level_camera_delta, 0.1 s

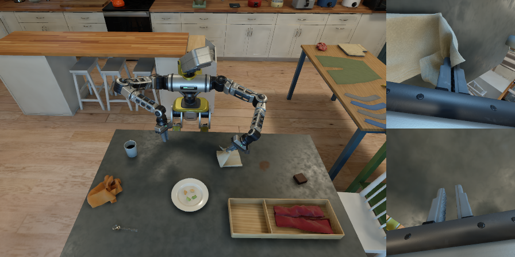R -191 1070 1056, 10 98 -19, -55 -10 -83, 17. L 219 1108 987, -67 74 6, -74 -67 8, 2. Base. Camera 1210, -1 68 73, 100 1 0

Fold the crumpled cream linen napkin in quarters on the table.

R500500500 L511510501501500509501 B500500500
